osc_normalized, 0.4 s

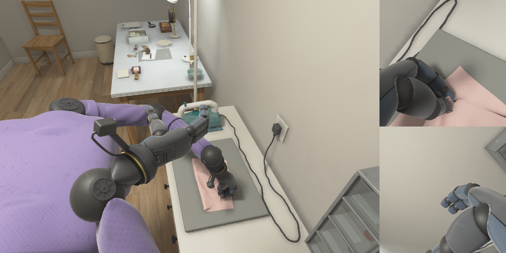R 382 -45 1377, 20 98 -5, 98 -20 -7, 83, tips 17 -11 104, 26 92 107, 7 92 107. L 555 75 864, -25 5 -97, -95 19 26, 0, tips 16 -35 106, 26 -46 107, 7 -46 107. Camera 339 -396 1652, 14 74 -66, 98 -20 -1

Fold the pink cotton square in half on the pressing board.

[0.000, -0.002, 0.000, 0.000, 0.000, 0.000, -1.00, 0.000, 0.000, 0.000, 0.000, 0.000, 0.000, 0.000, 0.000, 0.000, -0.017, -0.136, -0.007, 0.000, 0.000, 0.000, 1.00, 0.000, 0.000, 0.000, 0.000, 0.000, 0.000, 0.000, 0.000, 0.000]
